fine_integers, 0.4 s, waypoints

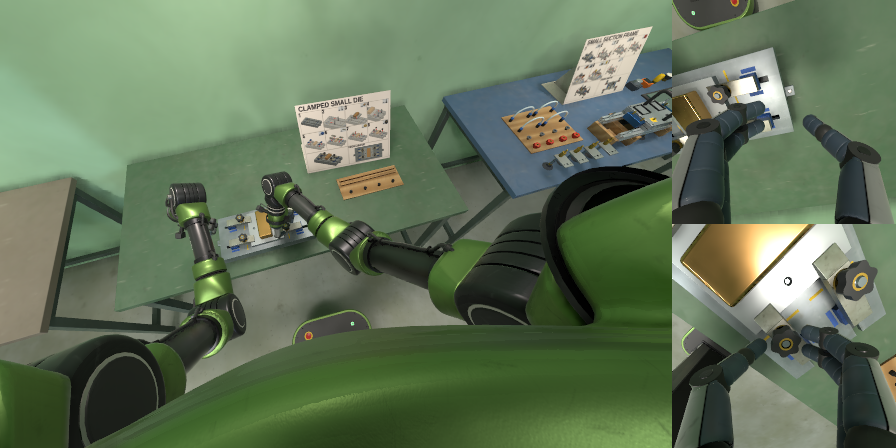R 534 74 95, 12 -8 -99, 83 -54 14, 38, tips 0 -28 145, 12 27 147, -12 27 147. L 558 353 170, 0 -1 -100, 29 96 -1, 41, tips 0 30 145, 12 -29 146, -12 -29 147. Base. Camera 95 -14 957, 42 -11 -90, -25 -97 0
53416,7410,9495,26520,14362,1034,3780,0,-2776,14535,1152,2723,14696,-1151,2705,14681,55801,35274,17041,-4615,-31050,130,4150,0,2974,14505,1152,-2883,14649,-1151,-2889,14692,0,0,0

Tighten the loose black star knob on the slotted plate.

53680,7147,9508,16430,25826,1688,3755,0,-2701,14529,1151,2733,14689,-1151,2716,14675,55784,35269,17052,-4616,-31051,124,4165,0,2965,14500,1152,-2898,14642,-1151,-2946,14685,-4,-1,0
